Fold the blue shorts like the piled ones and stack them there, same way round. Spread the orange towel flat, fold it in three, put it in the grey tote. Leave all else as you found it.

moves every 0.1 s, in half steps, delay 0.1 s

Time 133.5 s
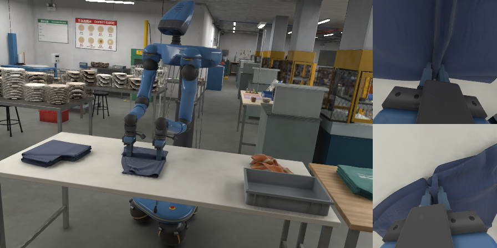C515 R423671679500600499514501599018e429601759 L470671674500600499514501599017e505631743

hold
R500508500502500499491 L502508499502500499492
R501508502502500499491 L500506500502500499492
R500508503500500500493 L501506502500500500494
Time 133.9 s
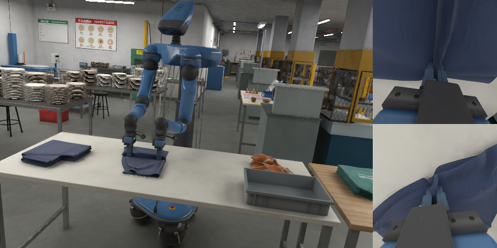C515 R424671679500600500514500599014e429601758 L470671673500600500514500599012e505631743

R500508503500500500493 L503506500500500500494
R500508503502500499493 L500506500502500499494
L500508500
L502508499500500500495
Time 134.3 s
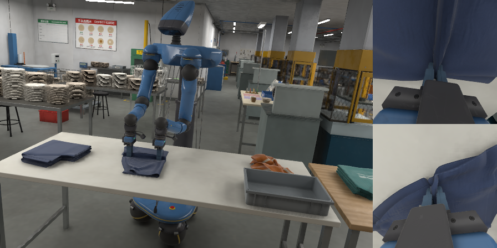C515 R424671679501600499514501599013e429601759 L470671674500600500514500599010e505631743

L502506499500500500495
L500506500500500500495
R500508503501500502500
hold
hold
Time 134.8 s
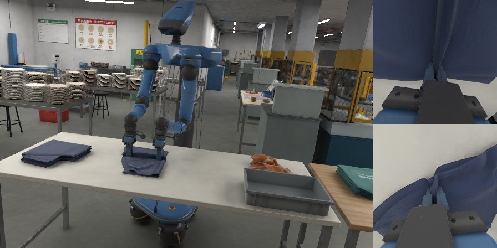C515 R424671679500600499514501599013e429601759 L470671674500600499514501599010e505631743

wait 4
R500504503 L502504499
R500496503e500490500 L502496499e501490502
R501484502e500474500 L500482500e501476502
R501468502e500462500 L500468500e500464500
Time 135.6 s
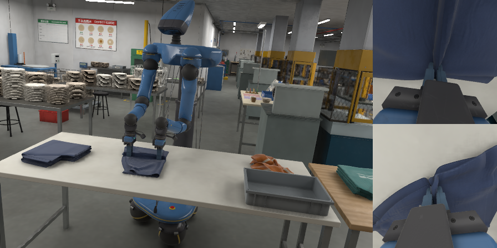C515 R423670680500600500514500599013e429601759 L470670674500600500514500599009e505630743

R501456502e500458500 L501456502e500458500
R500446503e498458501 L501448502e499458498
R500448500e500458500 L500448500e498458497
R500456500e499458498 L500456500e499460498
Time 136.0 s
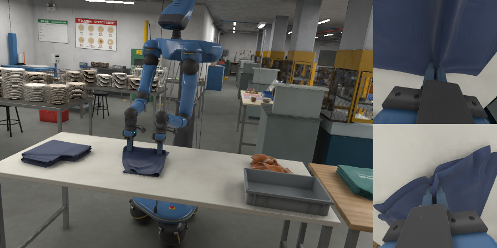C515 R424660680500600499514501599013e429592759 L470660674500600499514501599009e505622743

R500462500e500460500 L500460500e500460500
R500460500e500460500 L500460500e500460500
R500458503e500460500 L500458500e499460498
R500460503e500458500 L501462502e500460500
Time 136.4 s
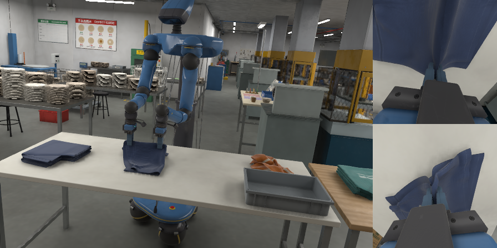C515 R424651679500600500514500599013e429583759 L470650673500600500514500599009e505613743

R500462500e499458498 L501462502e500460500
R500460500e499458498 L501460502e500460500
R500458500e500458500 L500456500e499460498
R500460500e500458500 L500460500e500460500
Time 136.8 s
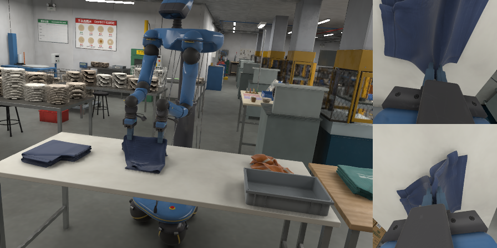C515 R424642680500600500514500599013e429574759 L470641674500600500514500599009e505604743

R501458502e500460500 L500460500e500460500
R501458502e500460500 L501460502e500460500
R500460500e499458498 L501458502e500460500
R498464501e499458498 L500464503e500460500
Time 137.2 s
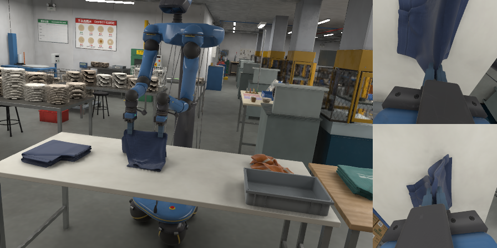C515 R424633680500600500514500599013e429565759 L470633673500600500514500599009e505595743

R498474501e499460498 L498474501e501462502
R500486500e499476498 L500486500e501478502
hold
hold
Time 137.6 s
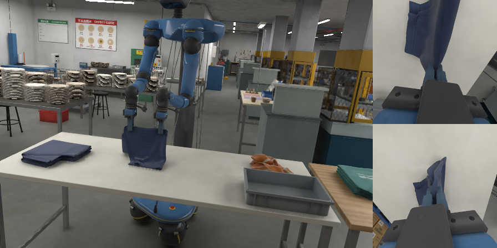C515 R423628680500600500514500599013e429557759 L470628674500600500514500599009e506587743

R500498500 L500498500
hold
hold
hold
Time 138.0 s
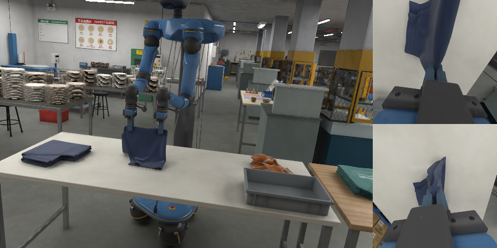C515 R423629680500600500514500599013e429558759 L470628673500600500514500599009e506587743

hold
hold
hold
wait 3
R501496502 L500496500
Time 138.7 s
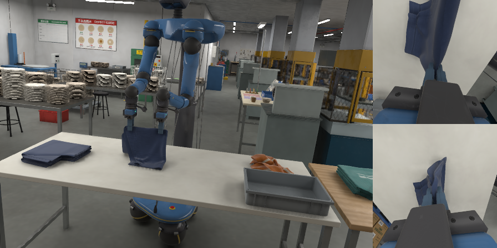C515 R423628680500600500514500599013e429558759 L470628673500600500514500599009e506587743

R501492502 L500494500
R500488500497500500500 L501488502497500500500
R500484500496500501500 L501484502496502501500
R498480501493500501500 L498480501493502501500
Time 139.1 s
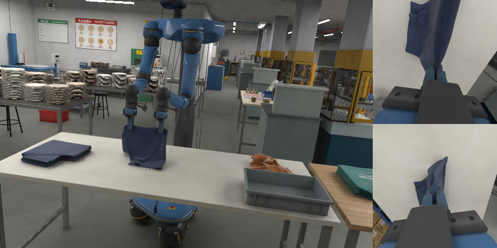C515 R424627679500600498514502599013e429559760 L470626673500600498514502599009e506587743

R498476501491502502500 L498476501491500502500
R498470501491502502500 L498470501490502503500
R500466503488502501500 L497466500488502501500
R497462505487502503500 L497462500486502501500
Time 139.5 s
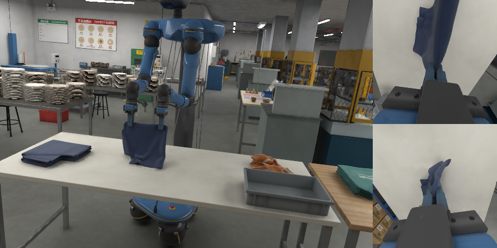C515 R423621679499600491515509599012e429563764 L470621673498600491515509598009e507588745

R494460505487502503500 L497460500486502501500
R494458505484502502500 L494458499484502502500
R494458505484502502500 L492456499482504504500
R492458506485504504500 L490458497484504502500
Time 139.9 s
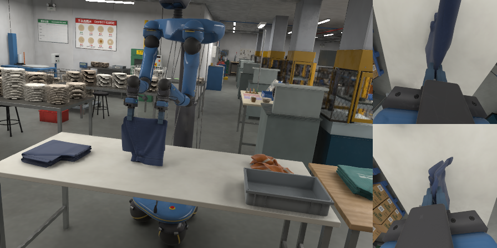C515 R422612681497598480516521597012e429568770 L469612673497598480516520597009e508588747

R491458507485506504500 L489460499487506503500
R486460511487508503500 L483460498488508504500
R478460514490512503500 L476460498488512504500
R471460518492514503500 L466460499490514503500
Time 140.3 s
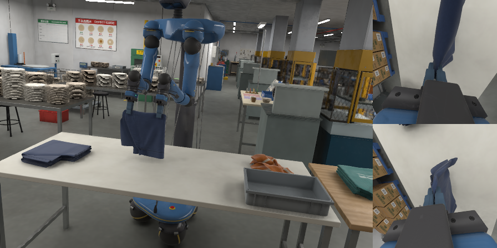C515 R419603683493595470521531593007e429572776 L465603673493595470521531593008e508588748

R465460520492512503500 L459460499490512503500
R459464522490512503500 L453462499490512503500
R457468523490514503500 L450466501490514503500
R457472526490514503500 L448470502490514503500
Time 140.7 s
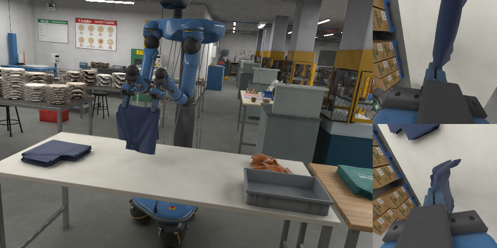C515 R411595687488592464529538588007e428574779 L456595672487592464529538588008e505587744

R455476527492514503500 L448476505491514502500
R455482527494514502500 L448482508494514502500
R457488529497514502500 L448488508497516502500
R456490532498516501500 L446490509498516501500
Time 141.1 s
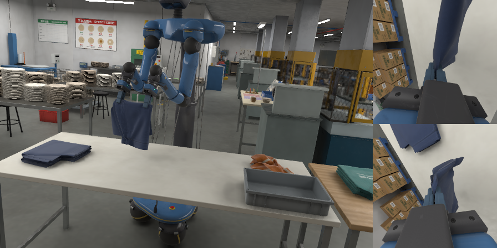C515 R401591693482590461537543582007e425577784 L444591674482590461538543582008e500587741

R455490533500518500500 L443490512498516501500
R451492535500518500500 L440490514498518501500
R450492537498516501500 L438492515500518500500
R450494539501516502500 L435492518500516500500
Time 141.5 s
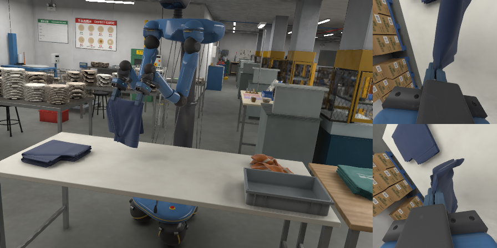C515 R389589701477590463548544576007e422579788 L429589676476590463549544576008e493585736

R450494539501516502500 L434492519500516500500
R450494539500516500500 L435494520500516500500
R451494538500516500500 L436494519501516502500
R454496536500514500500 L441494518500514503500
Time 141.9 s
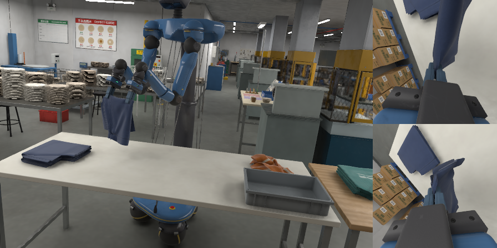C515 R379588709473590466556544570007e420579790 L416588680473590466557543570008e487584734

R460496534500512500500 L447496516498512501500
R465498530500510500500 L454498516500510500500
R470498526501508502500 L460496514500510500500
R475498520501508502500 L469498512500508500500
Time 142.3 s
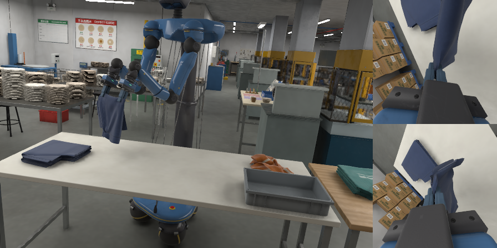C515 R371587716470590468562543565007e417580793 L405587684470590469562543565008e480582733

R483498514500506500500 L476498508498506501500
R489498511498504501500 L485498504
R493498508 L492498503500502500500
L497498502
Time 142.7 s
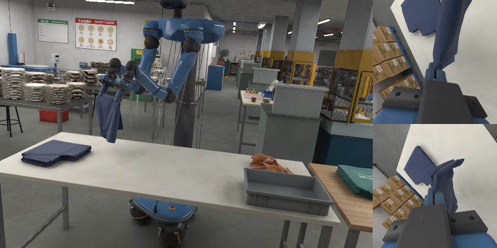C515 R367587719468590469564544563007e416580795 L400587685469590470564544563008e477580733

hold
hold
hold
hold
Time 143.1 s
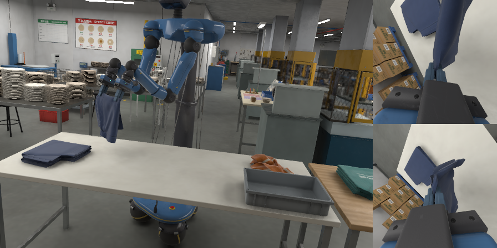C515 R367587719468590469564544563007e416580795 L400587685469590470565544563008e476580732

hold
hold
hold
hold
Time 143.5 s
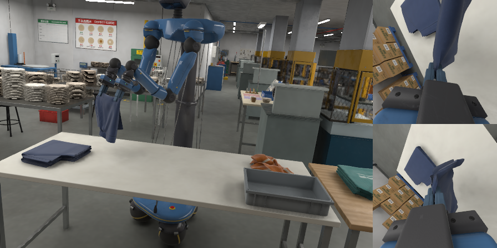C515 R367587719468590469564544563007e416580795 L400587685469590470565544563008e476580732

hold
hold
hold
hold
hold
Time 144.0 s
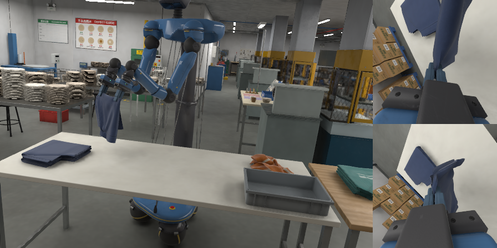C515 R367587719468590469564544563007e416580795 L400587685469590470565544563008e476580732

hold
hold
E499500
E485499
E460496
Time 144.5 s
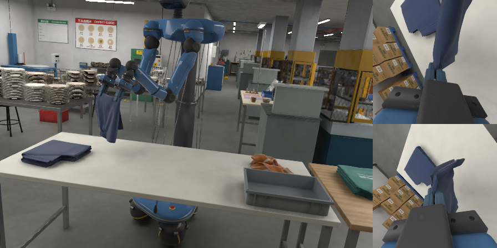C515 R367587719468590469564544563007e416580795 L400587685469590470565544563008e476580732

E427492
E396488
E371486
E356484
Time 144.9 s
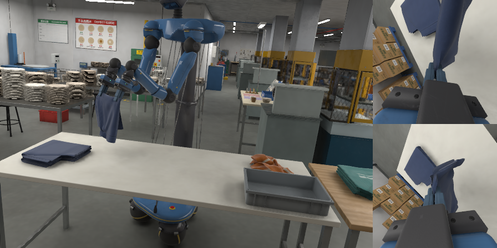C515 R367587719468590469564544563007e416580795 L400587685469590470565544563008e476580732

E351484
E357484
E374486
E400489
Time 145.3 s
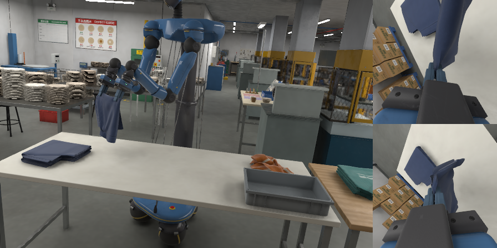C515 R367587719468590469564544563007e416580795 L400587685469590470565544563008e476580732

E433493
hold
hold
hold
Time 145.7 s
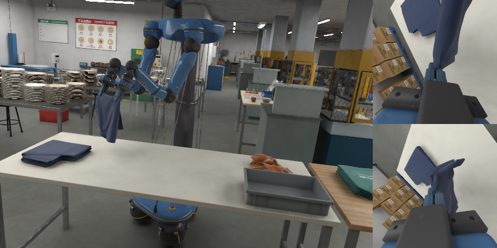C515 R367587719468590469564544563007e416580795 L400587685469590470565544563008e476580732

hold
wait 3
E507501
E528505
E559511
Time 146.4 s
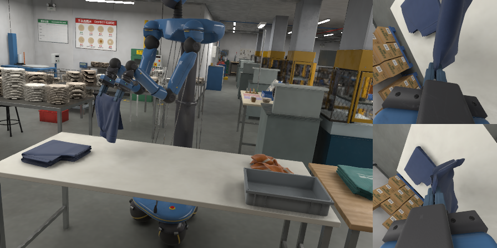C515 R367587719468590469564544563007e416580795 L400587685469590470565544563008e476580732

E591517
E619522
E636525
E642526
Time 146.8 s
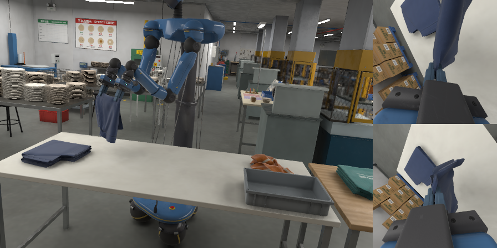C515 R367587719468590469564544563007e416580795 L400587685469590470565544563008e476580732

E636525
E619522
E590517
E555510
